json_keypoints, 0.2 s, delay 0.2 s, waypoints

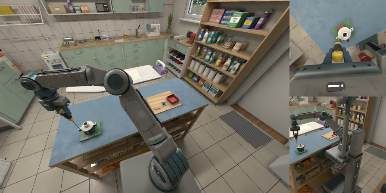R 453 458 254, -2 1 -100, -36 -93 -1, 31. Base. Head -18 44. Camera 1 125 708, 68 -22 -70, -30 -95 0
{"arm": {"points": [455.4, 456.2, 373.8, 462.5, 481.6, 254.0, 444.2, 433.9, 253.7]}, "base": [0.0, 0.0, 0.000], "head": [-0.308, 0.770]}

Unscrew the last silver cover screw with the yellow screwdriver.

{"arm": {"points": [456.4, 454.8, 375.6, 455.2, 477.4, 256.0, 453.0, 436.0, 255.4]}, "base": [0.1, 0.1, 0.000]}
